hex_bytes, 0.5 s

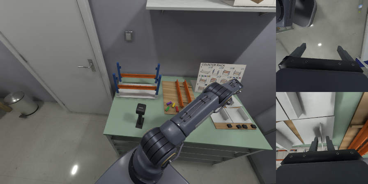R 592 688 543, 0 95 31, -100 0 2, 27. L -397 489 -307, 0 100 0, -43 0 -91, 110. Base. Head -45 48. Camera 742, 0 75 67, 100 0 0

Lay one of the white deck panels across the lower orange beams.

7FD7FF8B87FA804801FFF800800800800800800000800800800800800
